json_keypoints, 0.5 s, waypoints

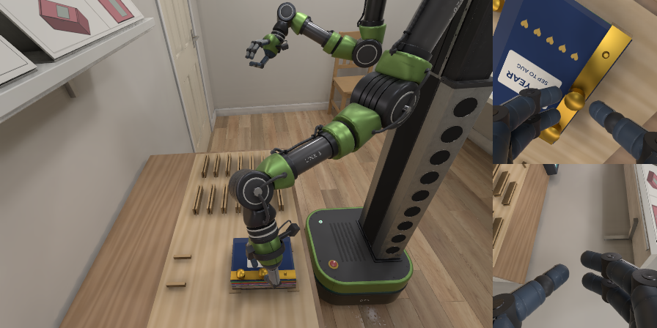R 501 -193 1181, 70 68 -21, 15 15 98, 11, tips 0 -14 145, 12 14 147, -12 14 147. L 505 490 890, 6 -12 -99, -43 90 -13, 26, tips 0 22 145, 12 -21 147, -12 -20 147. Base. Camera 505 800 1452, 4 -79 -62, -100 0 -7
{"right": {"points": [416.7, -275.0, 1206.5, 498.4, -195.5, 1166.0, 503.1, -190.9, 1196.1], "thumb": [0.0, -14.1, 145.0], "index": [11.5, 14.1, 147.1], "middle": [-11.5, 13.5, 146.7]}, "left": {"points": [497.2, 504.6, 1009.3, 494.9, 510.7, 887.3, 514.2, 469.9, 893.5], "thumb": [0.0, 22.1, 145.3], "index": [11.5, -20.7, 146.8], "middle": [-11.5, -20.4, 146.6]}, "base": [0.0, 0.0, 0.000]}

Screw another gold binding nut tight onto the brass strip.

{"right": {"points": [416.4, -275.2, 1205.7, 498.1, -195.7, 1165.3, 502.8, -191.1, 1195.4], "thumb": [0.0, -14.2, 145.0], "index": [11.5, 13.9, 147.1], "middle": [-11.5, 13.0, 147.0]}, "left": {"points": [487.4, 484.5, 1009.7, 480.3, 483.3, 887.7, 524.5, 491.6, 893.5], "thumb": [0.0, 22.5, 145.3], "index": [11.5, -21.4, 146.6], "middle": [-11.5, -21.3, 146.8]}, "base": [0.0, -0.3, 0.000]}
